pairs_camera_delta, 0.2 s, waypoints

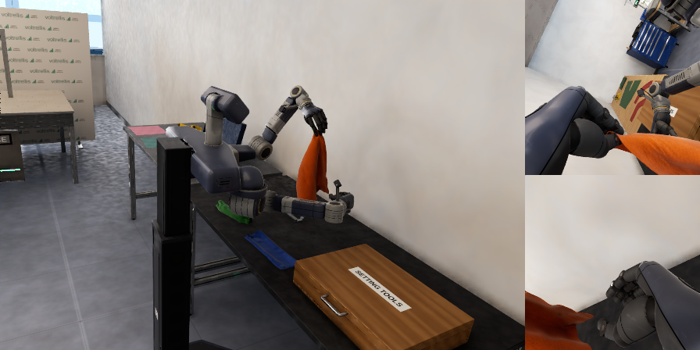R 313 86 1784, -29 -17 94, 96 -3 29, 32, tips 15 23 124, 21 71 125, 4 70 125, -13 71 122, -28 73 109. L 234 -177 1793, 38 92 -7, -1 9 100, 0, tips 12 -39 125, 21 -48 125, 3 -49 126, -13 -47 122, -28 -49 110. Base. Camera 1799, 8 -93 -35

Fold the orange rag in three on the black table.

R: position x=-6 y=-5 z=+19 rotation rx=+0.4 ry=-1.0 rz=+0.0 grip=+1 thumb thumb_x=+0 thumb_y=-1 thumb_z=+0 index index_x=+0 index_y=+0 index_z=+0 middle middle_x=+0 middle_y=+0 middle_z=+0 ring ring_x=+0 ring_y=+0 ring_z=+0 little little_x=+0 little_y=+0 little_z=+0 | L: position x=+0 y=+0 z=+0 thumb thumb_x=+5 thumb_y=-22 thumb_z=-9 index index_x=-1 index_y=+10 index_z=-4 middle middle_x=+1 middle_y=+7 middle_z=-4 ring ring_x=+0 ring_y=+0 ring_z=+0 little little_x=+0 little_y=+0 little_z=+0 | base forward=+0 left=+0 turn_left=+0.0
